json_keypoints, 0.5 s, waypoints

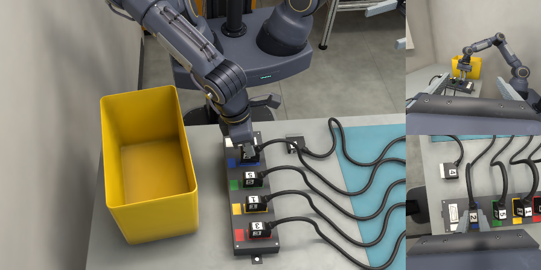R 530 -88 91, 9 26 -96, 99 -13 6, 19. L 417 237 308, 12 -99 -7, -99 -12 -1, 110. Camera 1075 -268 891, -60 8 -80, 17 98 -4
{"right": {"points": [518.7, -119.0, 206.3, 510.4, -85.3, 89.8, 549.4, -90.5, 92.2]}, "left": {"points": [402.4, 356.1, 315.8, 352.4, 229.4, 307.1, 481.5, 245.1, 308.0]}}

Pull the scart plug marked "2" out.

{"right": {"points": [531.0, -118.0, 207.5, 525.7, -86.1, 91.5, 546.2, -88.8, 91.7]}, "left": {"points": [402.4, 356.2, 316.1, 352.4, 229.5, 307.3, 481.4, 245.2, 308.4]}}
